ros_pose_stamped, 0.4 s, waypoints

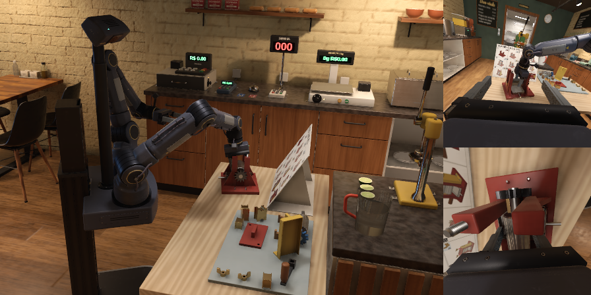R 567 -12 79, 18 -5 -98, -95 25 -19, 60. L 327 204 265, 82 -57 -7, -56 -82 11, 110. Base. Camera -22 -1740 886, 26 90 -36, 96 -27 3
right_pose: {position: {x: 0.5669, y: -0.0119, z: 0.0791}, orientation: {x: -0.610, y: 0.787, z: -0.075, w: 0.058}}
right_gripper: {position: 0.0599}
left_pose: {position: {x: 0.3266, y: 0.2039, z: 0.2655}, orientation: {x: 0.709, y: -0.180, z: 0.637, w: 0.242}}
left_gripper: {position: 0.1100}
base: {forward: 0.0000, left: 0.0000, turn_left: 0.000}

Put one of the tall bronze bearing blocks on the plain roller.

right_pose: {position: {x: 0.5522, y: -0.0325, z: 0.2062}, orientation: {x: -0.611, y: 0.784, z: -0.106, w: -0.009}}
left_pose: {position: {x: 0.3266, y: 0.2040, z: 0.2658}, orientation: {x: 0.709, y: -0.180, z: 0.638, w: 0.242}}
base: {forward: 0.0001, left: 0.0000, turn_left: 0.001}
